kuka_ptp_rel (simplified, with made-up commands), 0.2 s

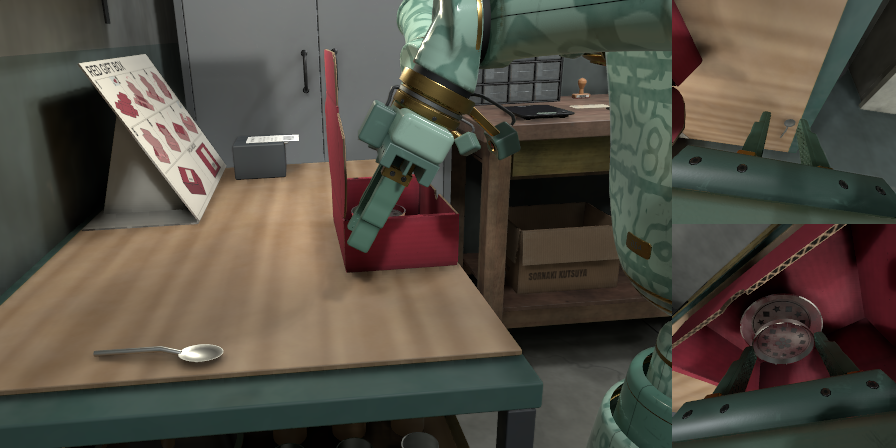R joints 114 16 -110 103 106 -92 135, 520 -57 921, 33 -12 -94, 32 95 -1, 78. L joints 112 51 -99 111 96 -84 83, 576 223 983, 48 -4 -88, 9 100 0, 35. Torso joints 263. Base. Camera 627 739 1163, -5 -95 -32, -100 7 -4

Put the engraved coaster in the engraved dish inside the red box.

R: PTP_REL {A1 -2.28, A2 -0.05, A3 -0.98, A4 -0.15, A5 -3.19, A6 1.53, A7 0.30}
R: GRIP(68.5)
L: PTP_REL {A1 0.03, A2 -0.17, A3 -0.02, A4 -0.05, A5 0.02, A6 -0.08, A7 0.13}
